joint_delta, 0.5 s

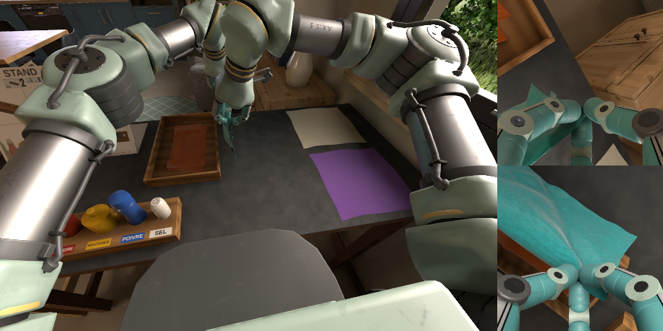R joints 106 25 -85 102 -121 100 51, 532 -33 191, 32 20 -93, -95 7 -32, 3, tips 0 -11 147, 8 3 146, -8 4 146. L joints 104 -5 -97 39 -119 81 24, 746 -36 192, 55 -8 -83, 83 4 55, 4, tips 0 12 147, 8 -4 145, -8 -3 146. Torso joints 243. Base. Head -10 48. Camera 104 -15 477, 65 -12 -75, -17 -98 0

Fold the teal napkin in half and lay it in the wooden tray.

R487488506478490480506497t500501499i496500498m504499498 L492474489429499494452496t500500500i496501498m505501498 B500500500 E500500
